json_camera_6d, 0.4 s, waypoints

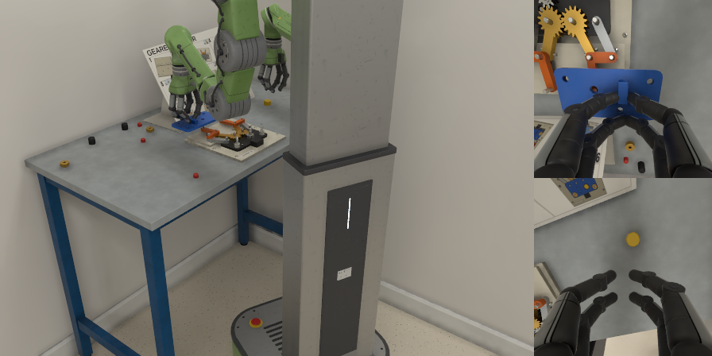R 24 -333 2038, 0 88 47, 79 -29 54, 16, tips 19 -16 147, 18 16 146, -18 16 146, -18 -16 147. L -257 -197 1794, 2 85 52, -63 42 -66, 7, tips 19 11 145, 18 -12 146, -18 -1 143, -18 9 144. Base. Camera 776, -1 -88 -48
{"right": {"position": [0.024, -0.333, 2.038], "rotation": [-0.614, -0.372, 0.696, 0.789, -0.293, 0.540], "gripper": 0.016, "thumb": [0.019, -0.016, 0.147], "index": [0.018, 0.016, 0.146], "middle": [-0.018, 0.016, 0.146], "ring": [-0.018, -0.016, 0.147]}, "left": {"position": [-0.257, -0.197, 1.794], "rotation": [0.779, 0.310, -0.544, -0.626, 0.419, -0.658], "gripper": 0.007, "thumb": [0.019, 0.011, 0.145], "index": [0.018, -0.012, 0.146], "middle": [-0.018, -0.001, 0.143], "ring": [-0.018, 0.009, 0.144]}, "base": [0.000, 0.000, 0.000]}

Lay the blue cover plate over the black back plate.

{"right": {"position": [0.023, -0.333, 2.038], "rotation": [-0.610, -0.373, 0.699, 0.792, -0.290, 0.536], "gripper": 0.016, "thumb": [0.019, -0.016, 0.147], "index": [0.018, 0.017, 0.146], "middle": [-0.018, 0.016, 0.146], "ring": [-0.018, -0.017, 0.147]}, "left": {"position": [-0.138, -0.195, 1.791], "rotation": [0.787, 0.290, -0.544, -0.615, 0.423, -0.665], "gripper": 0.000, "thumb": [0.019, -0.014, 0.131], "index": [0.018, 0.024, 0.123], "middle": [-0.018, 0.028, 0.122], "ring": [-0.018, -0.023, 0.123]}, "base": [0.000, -0.001, 0.000]}
